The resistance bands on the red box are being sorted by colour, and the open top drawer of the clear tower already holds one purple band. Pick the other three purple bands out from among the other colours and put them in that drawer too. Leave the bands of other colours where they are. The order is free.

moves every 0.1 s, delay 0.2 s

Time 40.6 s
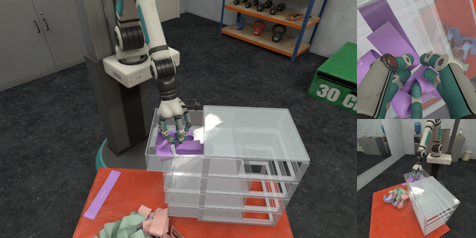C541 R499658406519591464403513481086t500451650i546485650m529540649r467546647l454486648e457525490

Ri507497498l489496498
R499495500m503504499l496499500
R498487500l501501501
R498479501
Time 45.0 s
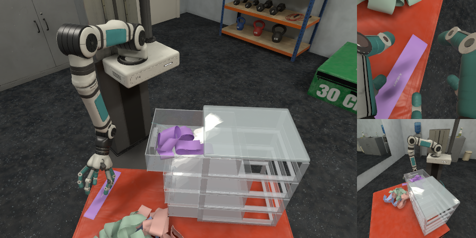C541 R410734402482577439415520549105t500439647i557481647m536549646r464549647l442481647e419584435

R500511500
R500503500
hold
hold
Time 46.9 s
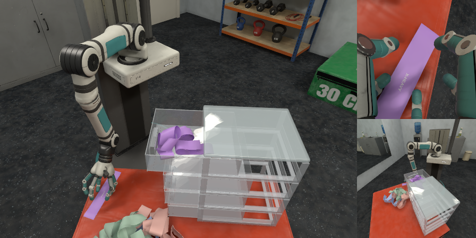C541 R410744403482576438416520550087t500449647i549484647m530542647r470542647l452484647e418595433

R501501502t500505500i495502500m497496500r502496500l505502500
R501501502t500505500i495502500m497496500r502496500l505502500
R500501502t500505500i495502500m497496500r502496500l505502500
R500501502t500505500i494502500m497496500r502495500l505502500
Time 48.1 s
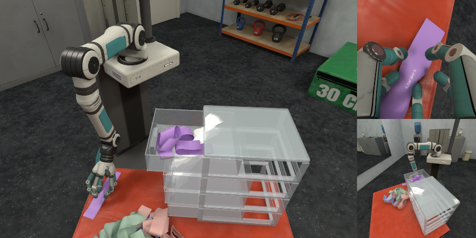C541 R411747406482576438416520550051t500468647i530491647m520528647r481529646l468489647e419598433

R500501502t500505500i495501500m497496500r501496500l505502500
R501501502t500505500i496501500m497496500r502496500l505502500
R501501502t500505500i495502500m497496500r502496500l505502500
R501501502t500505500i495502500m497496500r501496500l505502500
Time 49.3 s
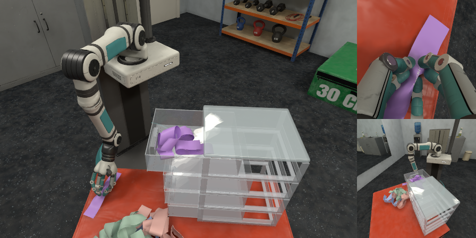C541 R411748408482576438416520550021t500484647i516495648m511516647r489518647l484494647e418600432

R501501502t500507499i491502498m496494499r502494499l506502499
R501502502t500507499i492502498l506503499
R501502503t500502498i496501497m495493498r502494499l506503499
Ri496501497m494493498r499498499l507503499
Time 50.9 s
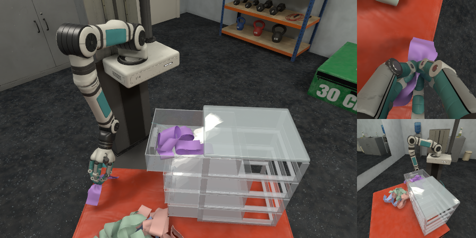C541 R412724409482577439416520550008t500491646i507498646m509509647r494514645l491498647e420574439

R500473500499500500500
R500486500
R500495500
hold
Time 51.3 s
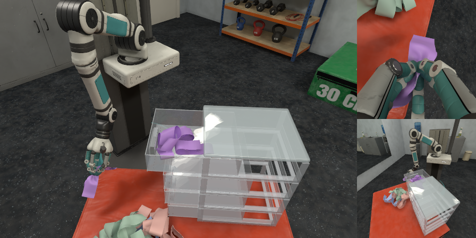C541 R412712409482576438416520550008t500491646i507498646m509509647r494514645l491497647e422563444

hold
hold
hold
hold
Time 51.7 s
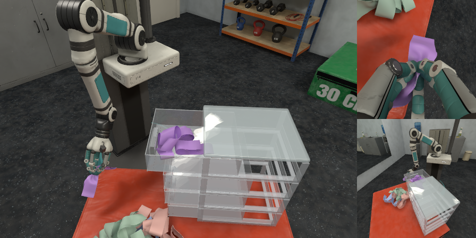C541 R412712409482576438416520550008t500491646i507498646m509509647r494514645l491497647e422563444

hold
R504488499500499500500
R509476496501498499500
R513464493501498498500
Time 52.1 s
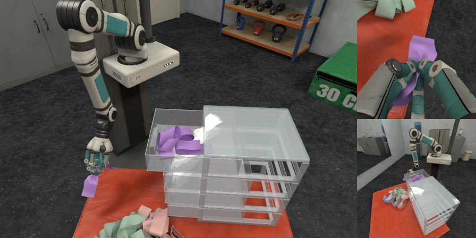C541 R413709409482576438415520549008t500491646i507498646m509509647r494514645l491497647e423561445

R516456492501497498500
R517451492501497499500
R518451492500497499500
R518451492499496498500
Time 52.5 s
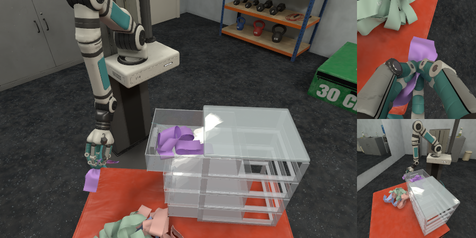C541 R419693406486578438414521546008t500491646i507498646m509509647r494514645l491497647e431544458

R518450491499496498500
R517450491499497499500
R518451491498497499500
R518451492498497499500
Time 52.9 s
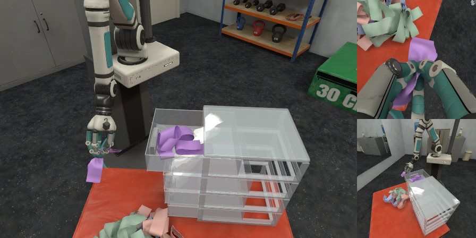C541 R427672402490577437412523542008t500491646i507498646m509509647r494514645l491497646e438529478

R518451492498497499500
R518451491498497499500
R519451491498496499500
R522452492498495499500
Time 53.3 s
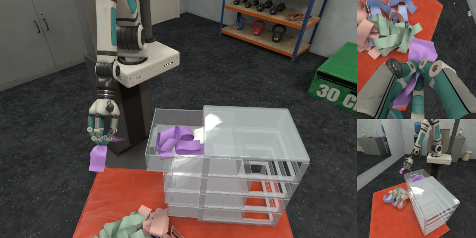C541 R435651398494575434411526538008t500491646i507498646m509509647r494514645l491497646e443522499

R525454493498495499500
R530457494499493499500
R536462497500492500500l532510472
R542468499500489500500
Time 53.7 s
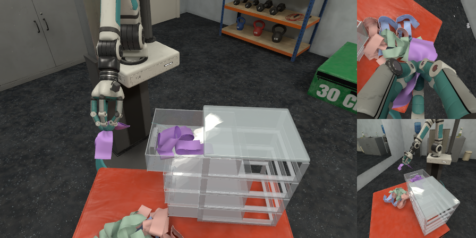C541 R447629395501574432408528528008t500491646i507498646m509509647r494514645l491497646e444520516

R546475502501487501500
R550484505502486502500
R552493508503484502500
R552500510503483502500
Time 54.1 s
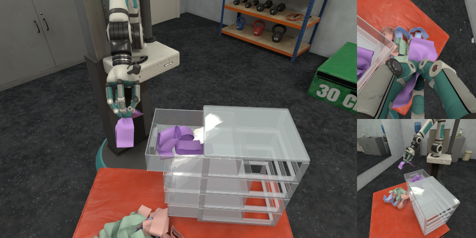C541 R467620397512575435404525511008t500491646i507498646m509509647r494514645l491497646e443520523

R551505511503483502500
R550509511503483503500
R548513510504484503500
R541521509505486504500
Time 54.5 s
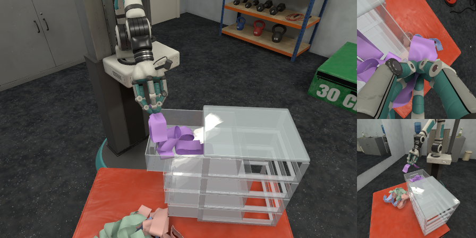C541 R486622402522578442403521492008t500491646i507498646m509509647r494514645l491497646e443520520

R532530507507489504500
R519537503508493504500
R507540501508497504500
R501538500507499503500
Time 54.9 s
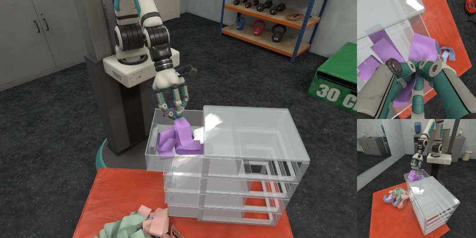C541 R500636405524586454404515478008t500491646i507498646m509509647r494514645l491497647e448520508

R499534500506500502500
R499530500505500502500
R499527500504500502500
R499523500503500501500
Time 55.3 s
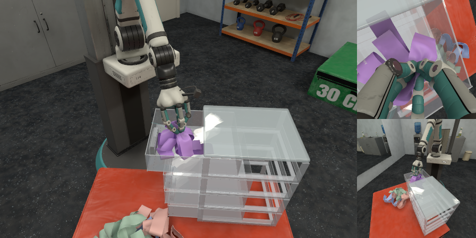C541 R500649405521590461403514479008t500491646i507499646m509509647r494514645l491497647e454523496

R499518500502500501500
R499510501
hold
hold
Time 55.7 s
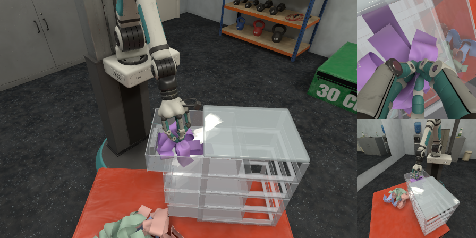C541 R500658405519591464403513480008t500491646i507499646m509509647r494514645l491497647e458525490

R499499500
hold
hold
hold
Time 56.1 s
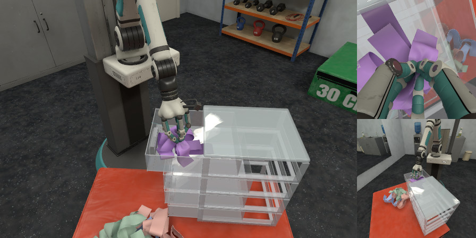C541 R500658405519591464403513480008t500491646i507499646m509509647r494514645l491497647e458525490

hold
Rt500524483i469509473m479475473r516473477l530510473
Rt500505494i488503489m490490488r505487490l512504488
Rt500473502i523492501m512519500r485515501l476492501
Rt500451501i544485502m524536501r475530502l457486501
Rt500454501i551484500m524538502r470538502l456487501
Rm521530499r479528500l463489498
Rt500488498i518494498m510514498r489514499l482495498
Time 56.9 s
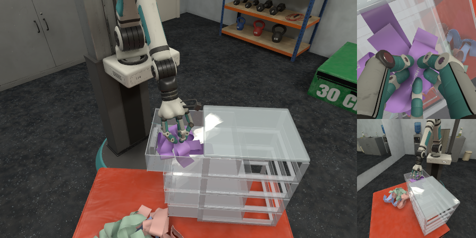C541 R500658405519591464403513480060t500459649i532489648m522529648r479530647l467489648e458525490

Ri505499499r496506499l493498499
Rt500498500
Rm500500501l500500501
R499497501
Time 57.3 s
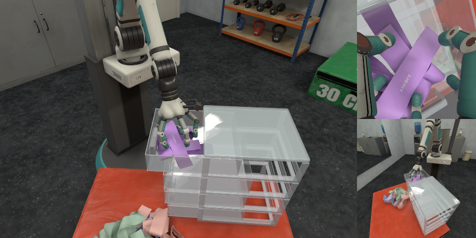C541 R500658405519591464403513480106t500439647i558481646m536549646r463550646l442481646e458525490

R499487501
R499475501499500499500i500500501r501500501
R498465502497500498500r501499501
R497461504494500497500
R497457505491500496500r501498500
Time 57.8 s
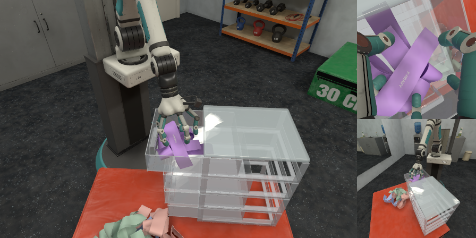C541 R500648406521590462403514479106t500439647i558481647m536549647r463551647l442481647e454523497

R497455505490500495500
R498453504491500495500
R498454501493500496500
R499460500495500497500
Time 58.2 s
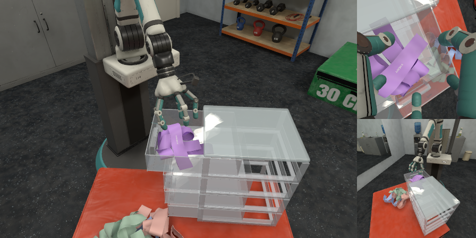C541 R499629407527583450404517477105t500439647i558481647m536549647r464549647l442481647e446520514

R499469500497500498500
R499484500
R500495499499500500500
R500500499
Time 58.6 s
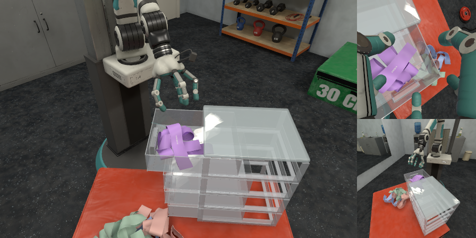C541 R499616407529579446405519476105t500439647i558481647m536549647r464549647l442481647e442520522

hold
hold
hold
R499500500
R498501500
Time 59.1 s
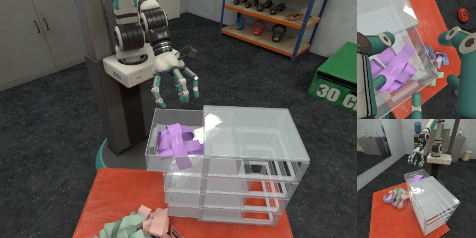C541 R499616407529579446405519476105t500439647i558481647m536549647r464549647l442481647e442520522

hold
hold
hold
hold
hold
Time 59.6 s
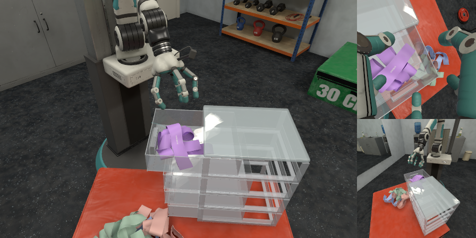C541 R499617407529579446405519476105t500439647i558481647m536549647r464549647l442481647e442520522

hold
hold
hold
hold
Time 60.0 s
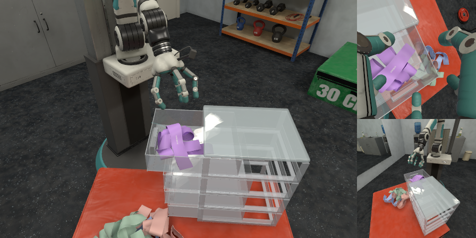C541 R499617407529579446405519476105t500439647i558481647m536549647r464549647l442481647e442520522

hold
hold
hold
hold
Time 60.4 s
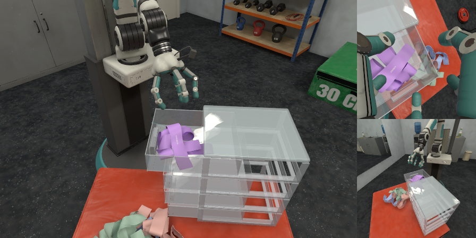C541 R499617407529579446405519476105t500439647i558481647m536549647r464549647l442481647e442520522

done
